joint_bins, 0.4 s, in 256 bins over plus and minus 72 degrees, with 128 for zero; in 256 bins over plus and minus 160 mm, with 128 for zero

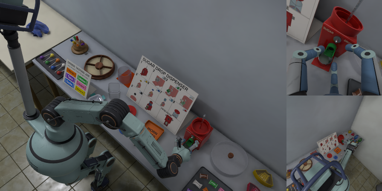R joints 74 53 77 83 71 -36, 350 -563 80, 88 9 -47, 8 -100 -4, 61, tips 0 -37 146, 37 20 148, -32 18 146. Torso joints 180. Base. Camera -263 -798 1324, 44 41 -80, 69 -72 1

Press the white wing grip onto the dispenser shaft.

135 122 132 123 133 129 102 128 128 128 123 126 127 128 128 128 128 128 128 128
